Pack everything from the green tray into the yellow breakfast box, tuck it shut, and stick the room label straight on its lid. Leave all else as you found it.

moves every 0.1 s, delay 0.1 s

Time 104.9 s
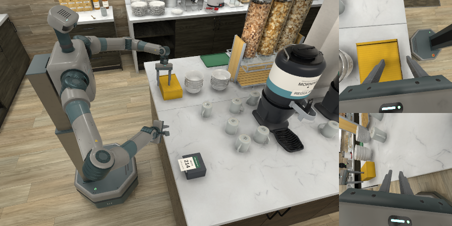C544 R495752471537563569483577439025e427673361 L488754591497593464404488477079e414695654

R500499480504501501500
R500500480504501501500
R500500480504501502503
R500500478505501502500
R500499478505501502500
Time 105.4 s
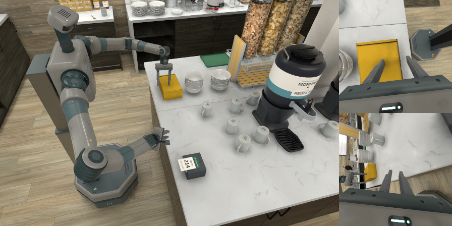C544 R496752462536559572480580444028e421670358 L488754591497593464404488477079e415695654

R500499476506502502500
R501499477506501502500
R500499476506501502500
R501499472506501502500
R503499462508502503500
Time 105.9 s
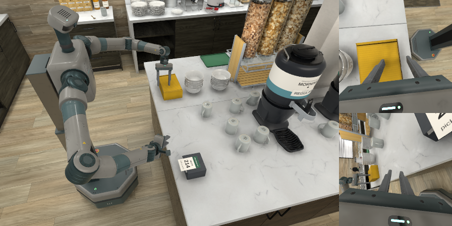C544 R496752450536554576476584452028e415670355 L488754591497593464404488477079e415695654

R505499451511502504503
R508499441514503505500
R510498435515503505500
R513498432516503506500
R516498432516503506500
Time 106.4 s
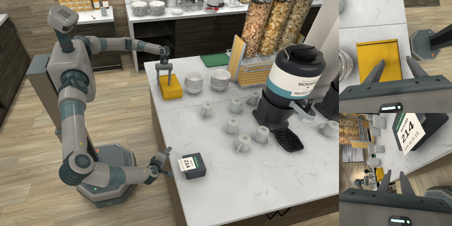C544 R500753425535541584468590470031e413670354 L488754591497593464404488477079e415695654

R517498437516502506500
R517499445514501506503
R514499460510500505500
R509499475506499503500
R504499489
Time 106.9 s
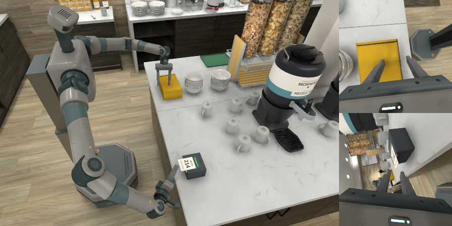C544 R507752400534525591459591490034e421683360 L488754591497593464404488477079e414695654

hold
R500499500
hold
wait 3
R499499502
R498499504
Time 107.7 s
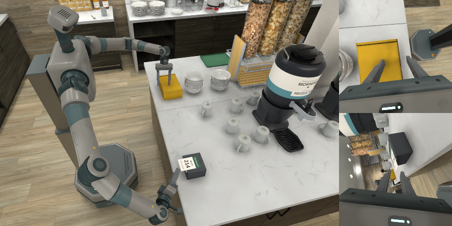C544 R508752398533524591459591491034e422685361 L488754591497593464404488477079e414695654

hold
hold
hold
R503501513 L500489501
R507504525 L501479504500500499483
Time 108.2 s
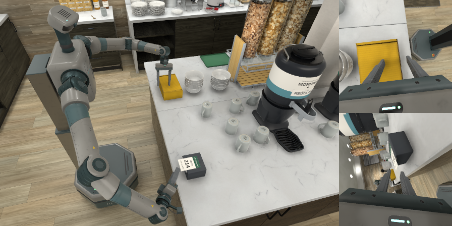C544 R508752398533524591459591491034e422684361 L488754591497593464404488477079e414695654

R510506535 L507475515500500498500
R511507536 L511481527501500496478
R509505531 L515487536502500495500
R507502523500500500494 L517492539502500495483
R505498512 L517494539502500495500
